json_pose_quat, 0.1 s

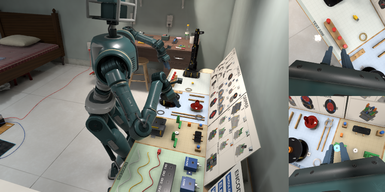R 391 -146 928, 56 11 -82, 21 -98 1, 19. L 388 404 934, 39 19 -90, 45 -89 1, 27. Base. Camera 188 -1161 1547, 1 87 -49, 100 0 2
{"right": {"position": [0.391, -0.146, 0.928], "rotation": [0.028, -0.949, -0.099, -0.299], "gripper": 0.019}, "left": {"position": [0.388, 0.404, 0.934], "rotation": [0.049, -0.948, -0.228, -0.215], "gripper": 0.027}, "base": [0.000, 0.000, 0.000]}

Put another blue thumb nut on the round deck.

{"right": {"position": [0.381, -0.091, 0.928], "rotation": [0.048, -0.942, -0.150, -0.295], "gripper": 0.010}}
